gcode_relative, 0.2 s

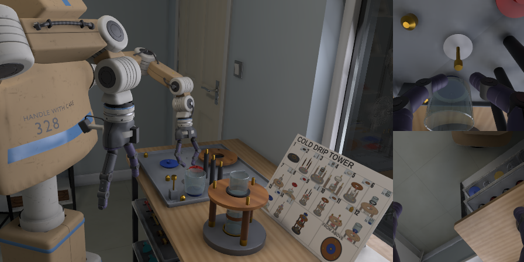R 365 -183 320, 0 0 -100, 0 100 0, 126, tips 0 -74 146, 0 74 147. L 322 474 91, 19 -19 -96, 72 70 0, 24, tips 0 21 146, 0 -20 147. Base. Camera 694 -810 687, -25 91 -33, 96 27 5

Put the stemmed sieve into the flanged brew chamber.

T2 G91 G1 X0.3 Y-0.2 Z-14.4 A0.0 B0.0 C0.0 S24.9
